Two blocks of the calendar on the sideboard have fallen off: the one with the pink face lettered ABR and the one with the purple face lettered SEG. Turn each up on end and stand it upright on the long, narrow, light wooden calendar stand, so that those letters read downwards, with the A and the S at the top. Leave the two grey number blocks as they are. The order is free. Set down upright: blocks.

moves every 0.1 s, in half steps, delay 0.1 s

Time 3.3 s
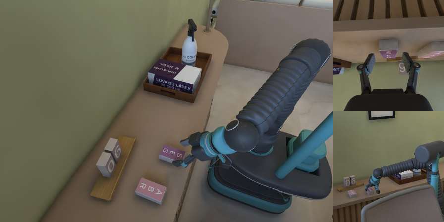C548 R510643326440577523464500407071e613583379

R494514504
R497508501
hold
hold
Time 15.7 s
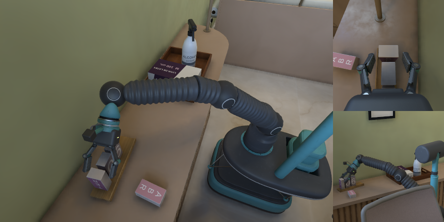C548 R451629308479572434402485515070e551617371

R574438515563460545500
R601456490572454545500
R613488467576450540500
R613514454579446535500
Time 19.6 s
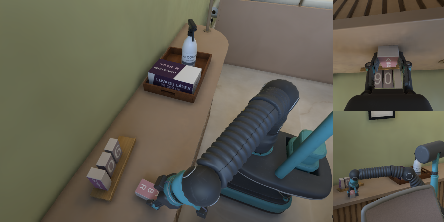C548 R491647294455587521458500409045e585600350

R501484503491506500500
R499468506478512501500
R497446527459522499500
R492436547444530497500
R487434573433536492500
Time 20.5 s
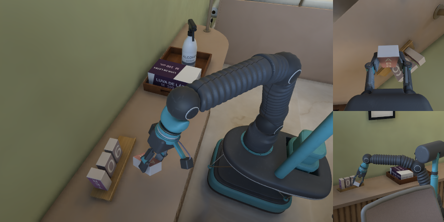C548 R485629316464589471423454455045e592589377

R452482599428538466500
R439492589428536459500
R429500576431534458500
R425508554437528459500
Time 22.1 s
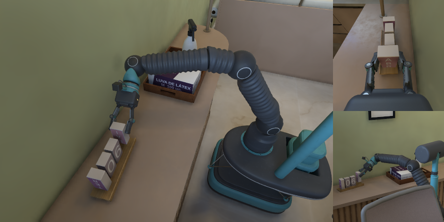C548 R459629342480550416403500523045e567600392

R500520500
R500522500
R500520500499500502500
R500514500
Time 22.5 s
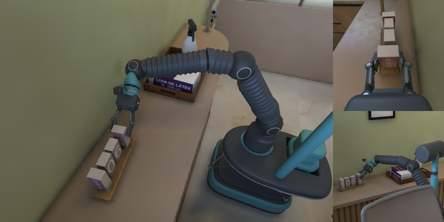C548 R459634342480550416403500523045e567600392

R500510500
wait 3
R500500500500500500525
hold
hold
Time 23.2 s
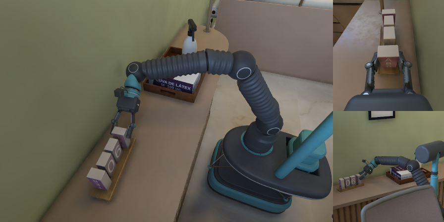C548 R459635342480550416403500523045e567600392

hold
hold
hold
hold
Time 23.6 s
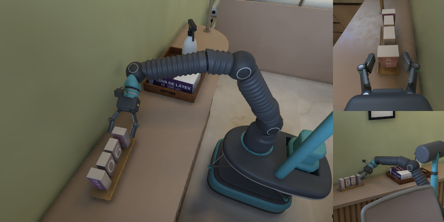C548 R459635342480550416403500523070e567600392

hold
R502494505
R502482514
R505464522
R506448525
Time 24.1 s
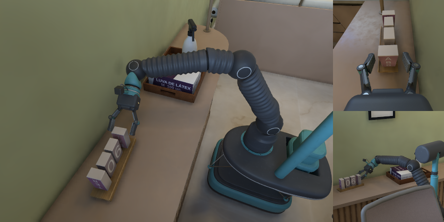C548 R460630345479550416403500523070e568600393

R504442519
R503452508
R502470501
R501486498
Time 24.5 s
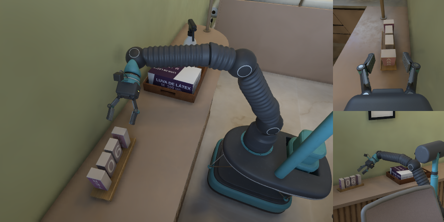C548 R460622347479550416403500523070e568600394

hold
hold
hold
hold
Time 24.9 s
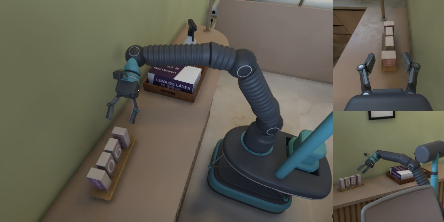C548 R460621347480550416403500523070e568600394

hold
hold
hold
hold
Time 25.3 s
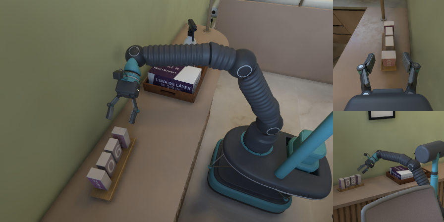C548 R460621347480550416403500523070e568600394

done
